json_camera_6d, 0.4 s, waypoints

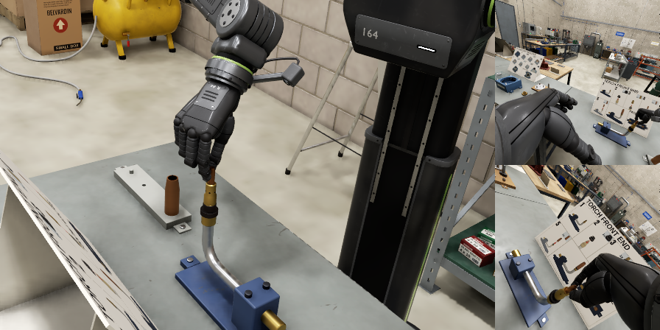R -52 9 741, -9 86 49, -52 38 -76, 0, tips 10 33 104, 15 46 105, 6 38 61, -8 33 55, -18 33 49. L 382 -135 647, -81 40 44, 19 -52 83, 81, tips 13 10 103, 18 -89 104, 3 -89 105, -11 -90 102, -24 -88 86. Base. Camera 570, 9 -87 -49
{"right": {"position": [-0.052, 0.009, 0.741], "rotation": [0.850, 0.323, -0.416, -0.520, 0.384, -0.763], "gripper": 0.000, "thumb": [0.010, 0.033, 0.104], "index": [0.015, 0.046, 0.105], "middle": [0.006, 0.038, 0.061], "ring": [-0.008, 0.033, 0.055], "little": [-0.018, 0.033, 0.049]}, "left": {"position": [0.382, -0.135, 0.647], "rotation": [-0.561, -0.753, -0.343, 0.192, -0.522, 0.831], "gripper": 0.081, "thumb": [0.013, 0.010, 0.103], "index": [0.018, -0.089, 0.104], "middle": [0.003, -0.089, 0.105], "ring": [-0.011, -0.090, 0.102], "little": [-0.024, -0.088, 0.086]}, "base": [0.000, 0.000, 0.000]}

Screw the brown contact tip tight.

{"right": {"position": [-0.049, 0.009, 0.740], "rotation": [0.850, 0.323, -0.416, -0.519, 0.384, -0.764], "gripper": 0.007, "thumb": [0.013, 0.025, 0.104], "index": [0.013, 0.052, 0.105], "middle": [0.005, 0.037, 0.060], "ring": [-0.008, 0.034, 0.054], "little": [-0.018, 0.033, 0.049]}, "left": {"position": [0.384, -0.135, 0.647], "rotation": [-0.560, -0.754, -0.344, 0.192, -0.522, 0.831], "gripper": 0.081, "thumb": [0.013, 0.010, 0.103], "index": [0.018, -0.089, 0.104], "middle": [0.003, -0.089, 0.105], "ring": [-0.011, -0.090, 0.102], "little": [-0.024, -0.088, 0.086]}, "base": [0.000, 0.000, 0.000]}
